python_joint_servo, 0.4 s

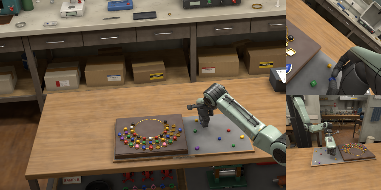R joints -19 22 87 -21 -79 36, 697 151 36, 0 1 -100, 95 -31 0, 1, tips 22 40 129, 25 68 131, 8 53 77, -14 50 69. Torso joints 699. Camera -637 890 1216, 78 -28 -56, -38 -92 -7
arm.servo_j([-0.330, 0.383, 1.519, -0.372, -1.371, 0.620])
arm.gripper.move(0.001)
arm.move_thumb(0.022, 0.040, 0.129)
arm.move_index(0.025, 0.068, 0.131)
arm.move_middle(0.008, 0.053, 0.077)
arm.move_ring(-0.014, 0.050, 0.069)
torso.move(0.699)

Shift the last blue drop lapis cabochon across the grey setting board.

arm.servo_j([-0.393, 0.404, 1.485, -0.568, -1.564, 1.020])
arm.gripper.move(0.000)
arm.move_thumb(0.023, 0.050, 0.125)
arm.move_index(0.027, 0.059, 0.126)
arm.move_middle(0.008, 0.053, 0.076)
arm.move_ring(-0.014, 0.051, 0.068)
